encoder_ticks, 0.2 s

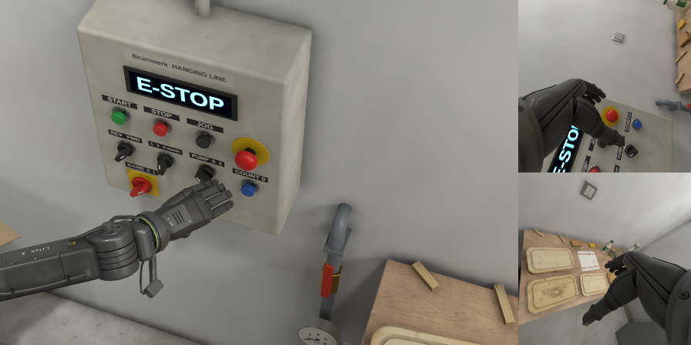R joints 158 7 -121 80 126 -73 58, 474 19 1442, 0 0 -100, 100 0 0, 81, tips 13 -10 103, 18 89 104, 3 90 105, -11 90 102, -24 88 86. L joints 65 128 -53 133 56 -34 31, 385 503 1314, 49 49 -72, -86 13 -49, 73, tips 13 4 105, 18 -82 105, 3 -82 105, -10 -83 102, -24 -83 88. Torso joints 833. Camera 94 -276 2459, 28 56 -78, 90 -43 1
3843,2131,673,2956,3487,1215,2711,81,13,-10,103,18,89,104,3,90,105,-11,90,102,-24,88,86,2785,3509,1450,3566,2680,1662,2396,73,13,4,105,18,-82,105,3,-82,105,-10,-83,102,-24,-83,88,833

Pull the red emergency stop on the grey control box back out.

3843,2132,672,2956,3487,1215,2711,81,13,-10,103,18,89,104,3,90,105,-11,90,102,-24,88,86,2942,3429,1241,3565,2313,1662,2524,73,13,4,105,18,-82,105,3,-82,105,-10,-83,102,-24,-83,88,833
